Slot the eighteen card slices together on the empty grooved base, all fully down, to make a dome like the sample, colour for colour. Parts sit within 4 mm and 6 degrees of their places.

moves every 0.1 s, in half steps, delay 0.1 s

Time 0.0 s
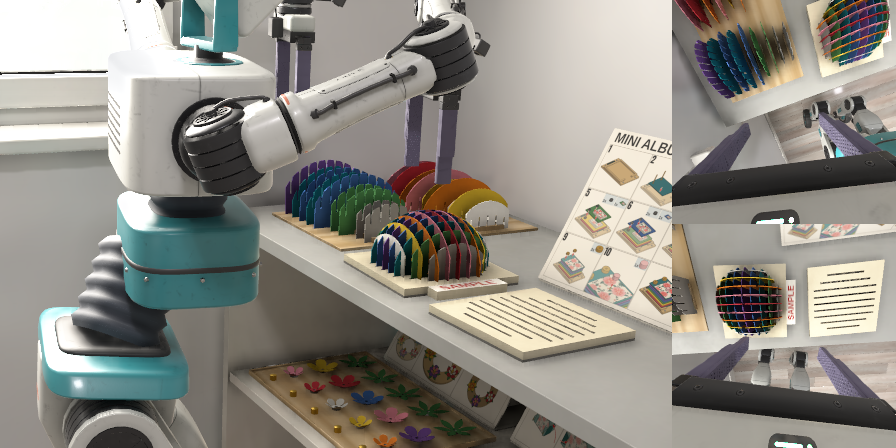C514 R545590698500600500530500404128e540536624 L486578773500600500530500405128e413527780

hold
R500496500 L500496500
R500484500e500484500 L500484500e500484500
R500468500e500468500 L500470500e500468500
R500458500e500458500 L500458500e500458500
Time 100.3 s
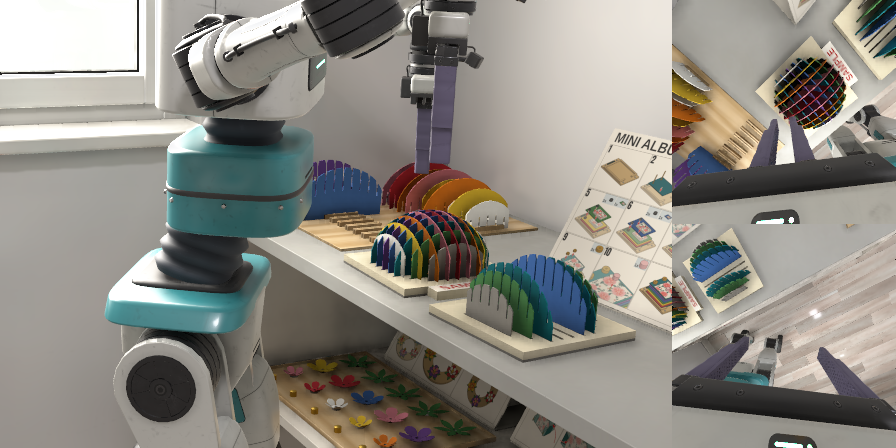C514 R540563601500600500490500400128e510515535 L545600752501600499490500400021e484538795

L455512592501472501500
L455512592501472501500
L452512592500472500500
L452512592501472499500
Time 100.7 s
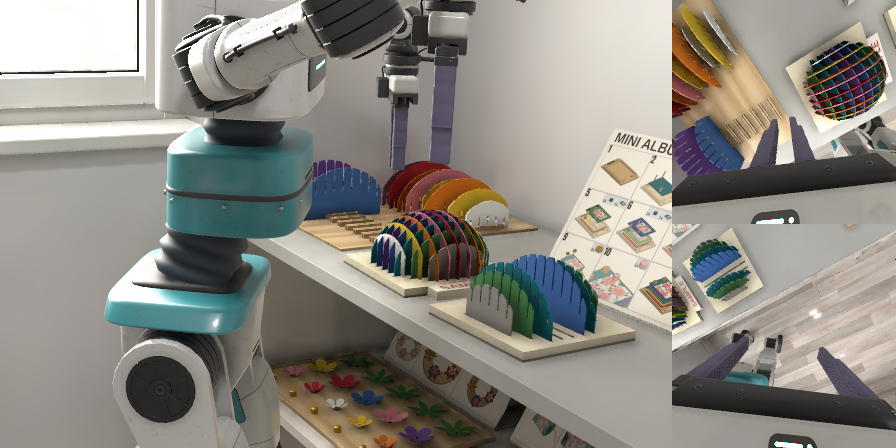C514 R540563601500600500490500400128e510516535 L535603772500600500512500401021e462537793

L452514592503472500500e444500478
L452514592501472501500e454502480
L453512593501472501500e465498483
L452512592501474501500e474502486
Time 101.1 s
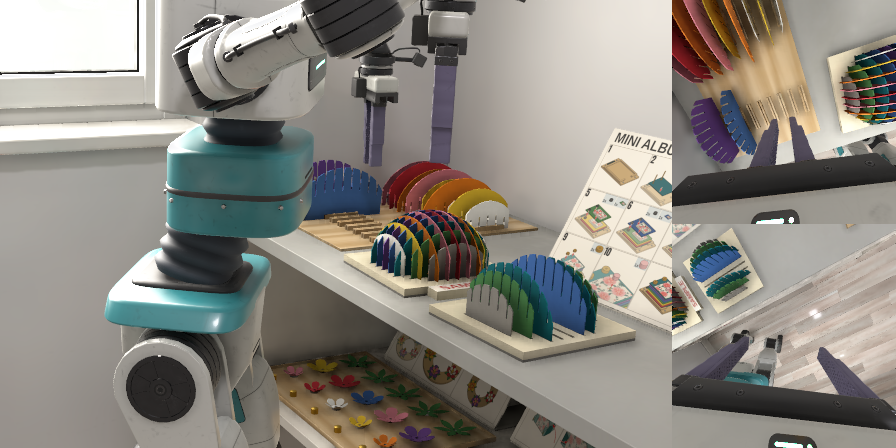C514 R540563601500600500490500400128e510515535 L524606793500600499533499406021e449537788

L455512589503480500500
L458512584501486499500
L465510565
L476506544501498501500
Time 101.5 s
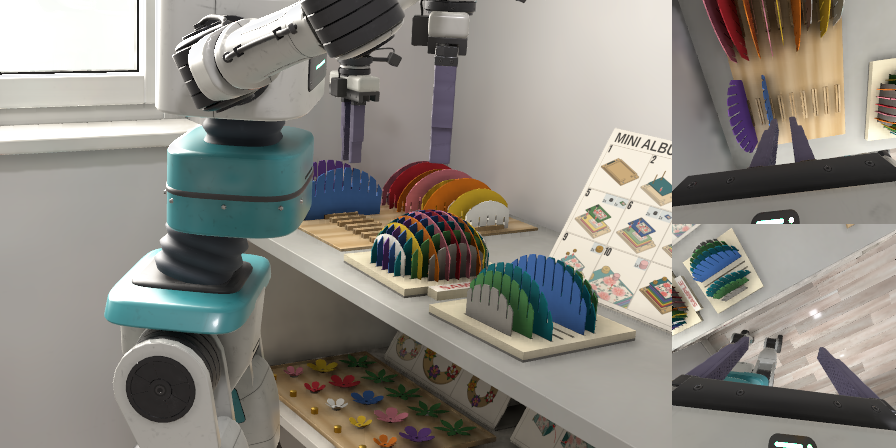C514 R540563601500600500490500400128e510516535 L514609813500600499548499412021e444537785

L488502522
hold
hold
hold
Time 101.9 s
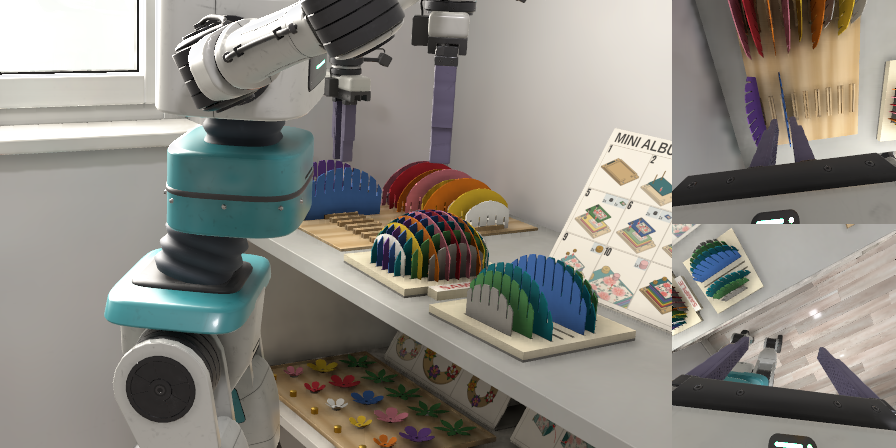C514 R540563601500600500490500400128e510516535 L511610819500600500549500413021e444537785

L500518500
L500534500
L503534500
L501524499
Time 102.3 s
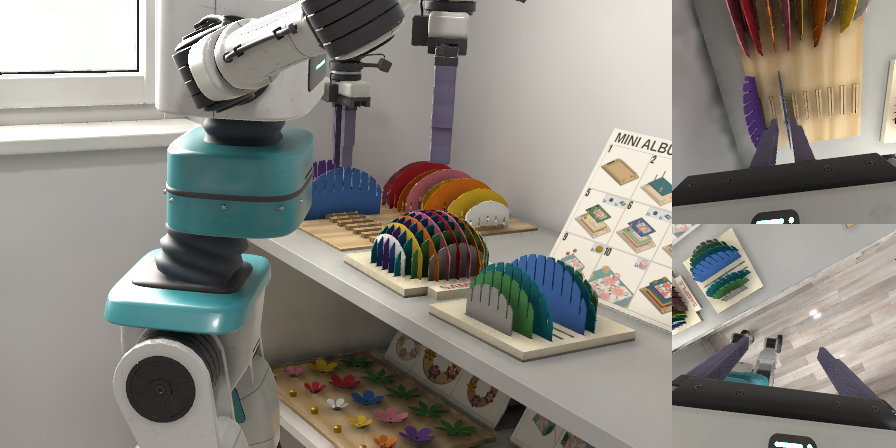C514 R540563601500600500490500400128e510516535 L511613819500600500549500413021e444537785

L500512500e497512500
L500504500e494510497
Le500502500
hold
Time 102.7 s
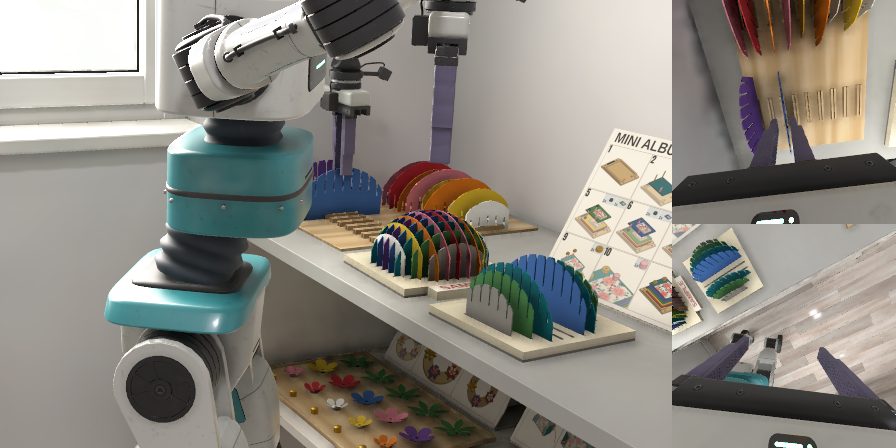C514 R540563601500600500490500400128e510516535 L511617819500600500549500413021e444539786

L500500500500498500479
hold
hold
hold
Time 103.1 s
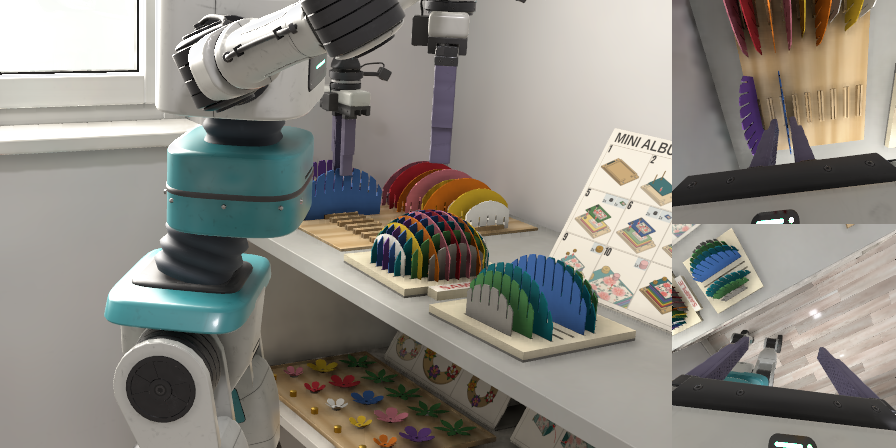C514 R540563601500600500490500400128e510516535 L511617819500600500549500413021e444539786

hold
hold
hold
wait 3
L500470500
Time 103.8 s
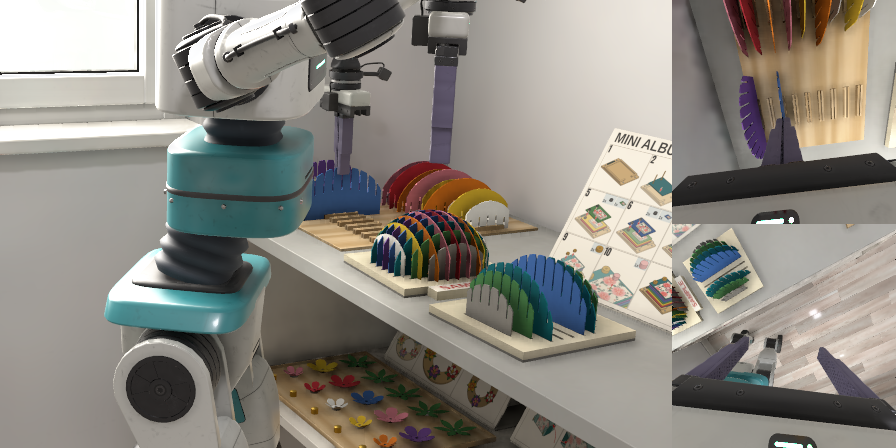C514 R540563601500600500490500400128e510516535 L511617819500600500549500413001e444539786

L500436500
L500412500
L500398500
L500394500e504486502
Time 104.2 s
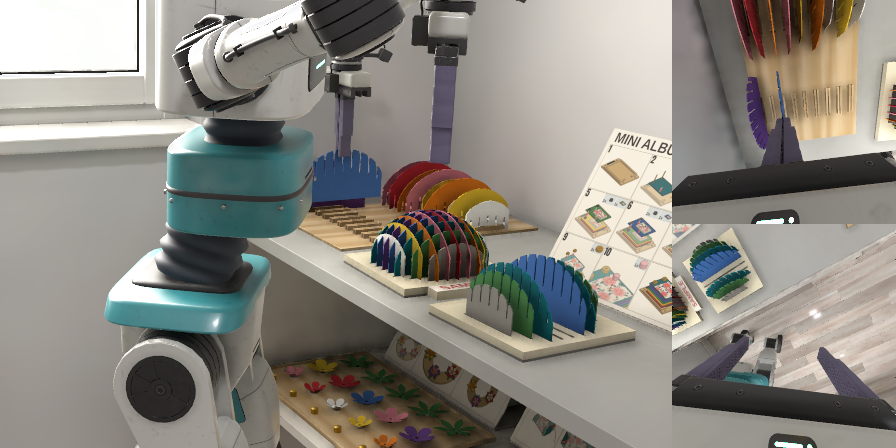C514 R540563601500600500490500400128e510515535 L511605819500600500549500413001e443536785

L499394499500502500500e507474502
L503400492500504500500e509442497
L509410478499508501500e509424492
L523432451499516501500e509440492
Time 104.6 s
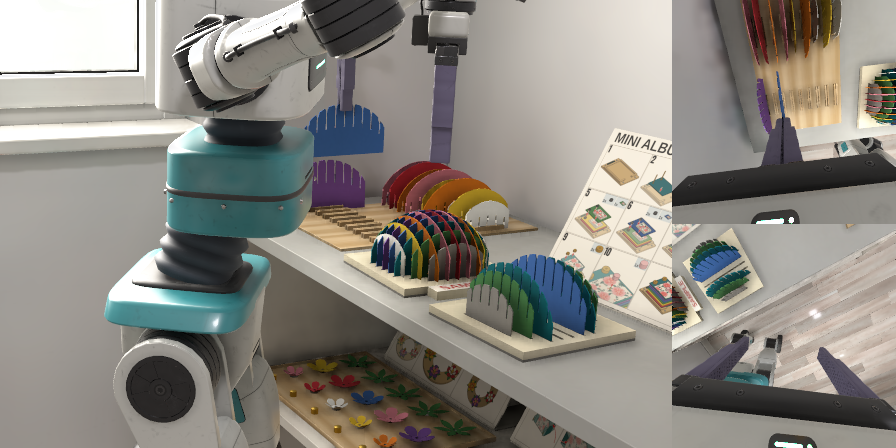C514 R540563601500600500490500400128e510515535 L511581818501600500548500412001e444528785

L536456425500522500500
L541480409500526500500e510478499
L543494402500528500500e513474499
L546500400499530499500e522486506
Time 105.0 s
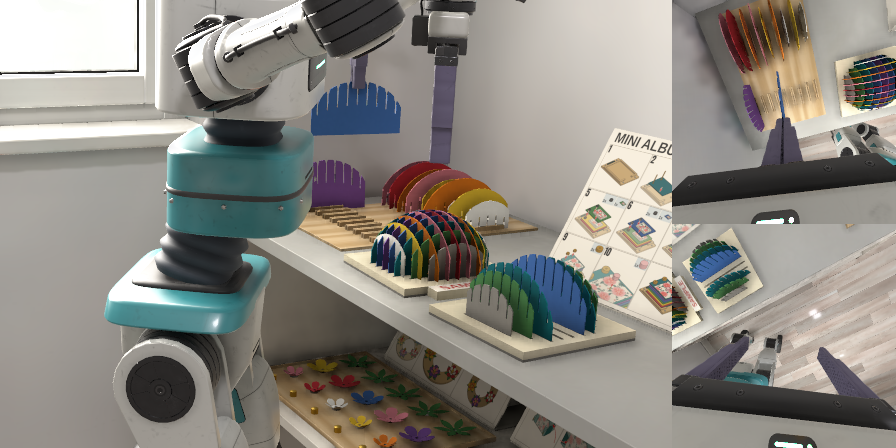C514 R540563601500600500490500400128e510516535 L518570803500600501534501406001e446519784

L546500400497530500500e535500517
L546500400497530500500e546506523
L546500400497530500500e559512527
L546500400499530499500
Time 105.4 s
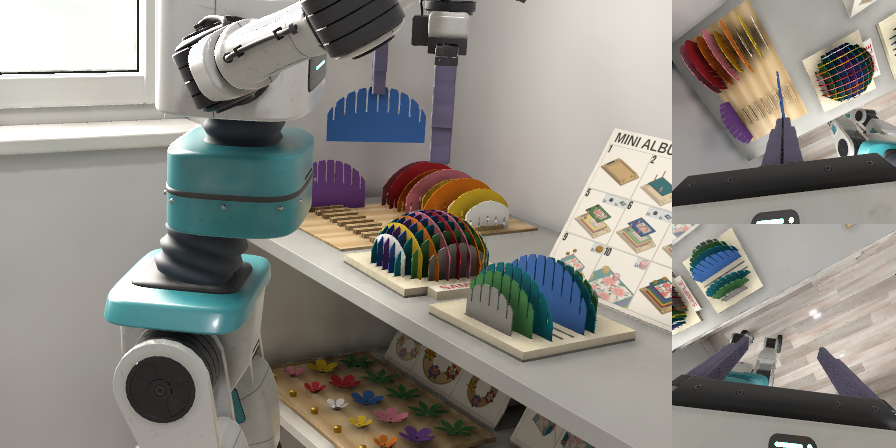C514 R540563601500600500490500400128e510516535 L527570781500600501512501401001e454517787

L546502400499530499500e594536533
L544504401497530500500e615554532
L544506407497528500500
L530506436497518500500
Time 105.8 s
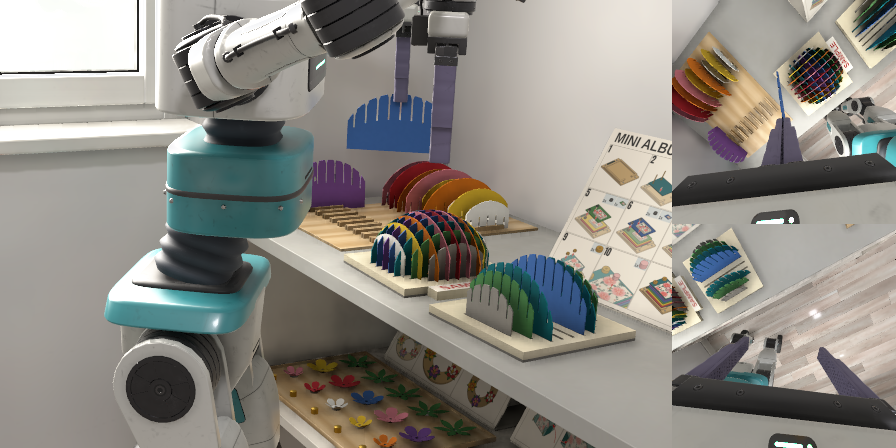C514 R540563601500600500490500400128e510515535 L537570759500600501488501401001e475525794

L515502467499510499500
L506500480499506499500
L508502482497504500500
L510504482499506501500
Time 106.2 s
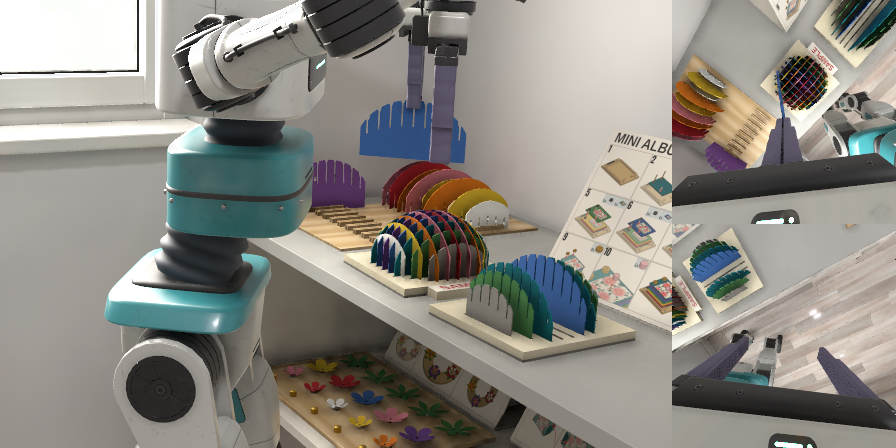C514 R540563601500600500490500400128e510515535 L541571749500600500478500402001e490534795

L509504480500506500500
Re499500501 L509502480500506500500e526508495
L508500482500506500500e521496494
L509500480500506500500e520494495
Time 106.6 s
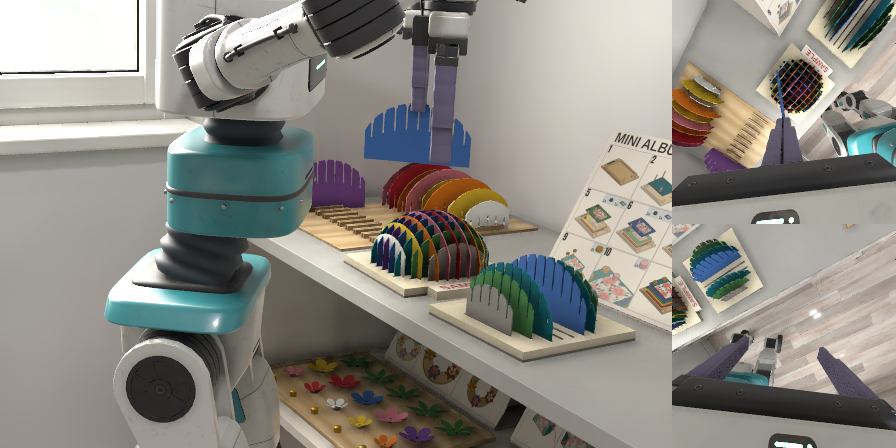C514 R540563601500600500490500400128e510515535 L543572745500600500474500403001e497538794

Re499498501 L509502480500506500500e520496495
L512504472500508500500
L526506440500518500500
L538514412500526500500
